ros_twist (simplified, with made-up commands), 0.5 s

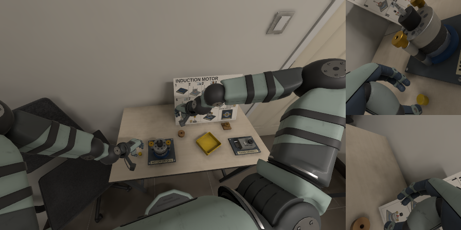R 464 -163 173, 0 0 -100, 96 29 0, 40, tips 12 13 104, 20 66 106, 5 65 105, -8 34 56. L 407 86 50, 0 1 -100, -77 64 1, 34, tips 13 -16 105, 20 -62 105, 5 -63 105, -8 -34 55. Base. Head -16 51. Camera 128 -22 646, 61 -18 -78, -28 -96 0

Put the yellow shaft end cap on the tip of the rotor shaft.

right_twist: {linear: {x: 0.000, y: 0.001, z: 0.000}, angular: {x: 0.00, y: 0.00, z: 0.00}}
right_gripper: {position: 0.040}
right_thumb: {thumb_x: 0.000, thumb_y: 0.000, thumb_z: 0.000}
right_index: {index_x: 0.000, index_y: 0.000, index_z: 0.000}
right_middle: {middle_x: 0.000, middle_y: 0.000, middle_z: 0.000}
right_ring: {ring_x: 0.000, ring_y: 0.000, ring_z: 0.000}
left_twist: {linear: {x: 0.000, y: 0.000, z: -0.039}, angular: {x: 0.00, y: 0.00, z: 0.00}}
left_gripper: {position: 0.034}
left_thumb: {thumb_x: 0.000, thumb_y: 0.000, thumb_z: 0.000}
left_index: {index_x: 0.000, index_y: 0.000, index_z: 0.000}
left_middle: {middle_x: 0.000, middle_y: 0.000, middle_z: 0.000}
left_ring: {ring_x: 0.000, ring_y: 0.000, ring_z: 0.000}
cmd_vel: {linear: {x: 0.000, y: 0.000}, angular: {z: 0.000}}
head: {pan: 0.00, tilt: 0.00}
